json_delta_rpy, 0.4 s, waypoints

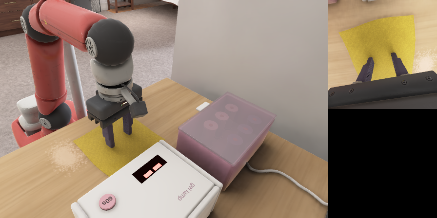R 486 0 782, 0 0 -100, 9 -100 0, 44. Camera 788 -204 1147, -51 60 -62, 73 68 7

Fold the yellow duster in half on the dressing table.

{"arm": {"position": {"x": 0.5, "y": 0.0, "z": -8.4}, "rotation": {"roll": 0.0, "pitch": -0.2, "yaw": 0.0}}}
